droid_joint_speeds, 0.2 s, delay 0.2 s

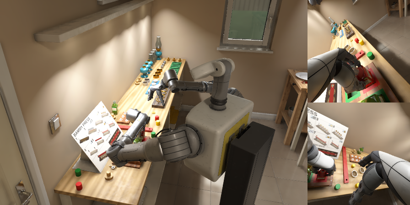R joints 47 61 -41 127 47 -88 65, 626 -253 1149, 0 0 -100, 100 0 0, 104, tips 9 -10 133, 25 112 135, 7 113 135, -11 113 131. L joints 55 14 -61 82 47 -58 12, 652 -130 941, 0 0 -100, -51 86 0, 39, tips 14 -22 134, 26 -77 135, 7 -77 135, -12 -46 60. Torso joints 851. Base. Camera -333 807 1915, 60 -65 -48, -74 -68 0

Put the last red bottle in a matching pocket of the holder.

[0.00, 0.00, 0.00, -0.01, 0.00, 0.01, -0.01, 0.00, 0.000, 0.000, 0.000, 0.000, 0.000, 0.000, 0.000, 0.000, 0.000, 0.000, 0.000, 0.000, 0.00, -0.02, -0.01, -0.05, 0.00, 0.03, -0.02, 0.77, 0.000, 0.000, 0.000, 0.000, 0.000, 0.000, 0.000, 0.000, 0.000, 0.000, 0.000, 0.000, 0.000, 0.000, 0.000, 0.00]
